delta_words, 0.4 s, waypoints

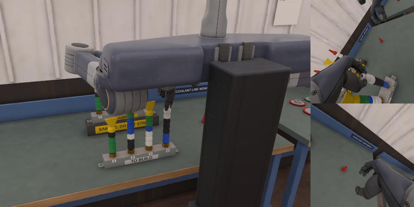R 348 504 1287, 0 100 0, -7 0 100, 38, tips 15 20 124, 24 73 125, 6 73 125, -10 40 66, -22 39 59. L 62 469 1056, -11 99 13, -17 11 -98, 12, tips 13 -32 123, 24 -58 125, 7 -60 126, -10 -43 56, -22 -41 51. Base. Camera 1555, 1 40 92, 100 -2 0

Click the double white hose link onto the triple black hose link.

R left 10 down 10 away 15 open 1t500500500i500500500m500500500r500500500l500500499 L down 2 near 1 tipaway 0 open 1t501502500i500498500m500498500r500500500l501501502 B500500500
